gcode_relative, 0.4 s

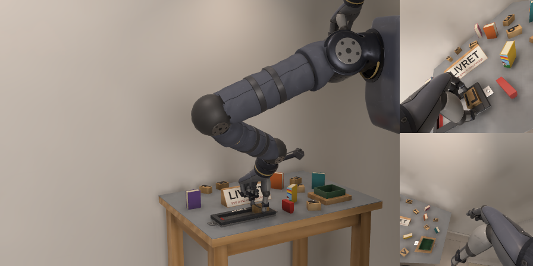R 437 58 1302, 0 0 -100, 100 0 0, 96, tips 15 -12 123, 21 106 124, 4 106 125, -13 107 122, -28 104 102. L 345 347 831, 1 0 -100, -96 -29 0, 31, tips 15 -15 124, 15 -79 125, 6 -43 70, -10 -41 60, -22 -40 55. Camera -1010 715 1340, 97 -14 -20, -15 -99 -3

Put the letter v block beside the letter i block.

T1 G91 G1 X0.0 Y0.1 Z0.0
T2 G91 G1 X0.3 Y0.0 Z14.3 A0.0 B0.0 C0.0 S31.7
T2 M100 (middle) 0.0 -0.5 0.9
T2 M100 (ring) 0.1 -0.1 1.0
T2 M100 (little) -1.0 -0.9 0.0
